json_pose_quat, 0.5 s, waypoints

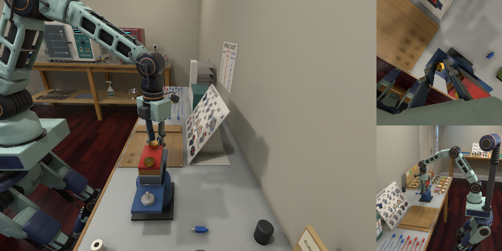R 553 -85 153, 0 0 -100, 78 -62 0, 28. Base. Camera 631 -600 514, 6 88 -47, 100 -5 3
{"arm": {"position": [0.553, -0.085, 0.153], "rotation": [0.001, 0.900, 0.436, -0.002], "gripper": 0.028}, "base": [0.000, 0.000, 0.000]}

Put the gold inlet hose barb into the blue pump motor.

{"arm": {"rotation": [0.002, 0.983, 0.186, -0.001], "gripper": 0.021}, "base": [0.000, -0.001, 0.000]}
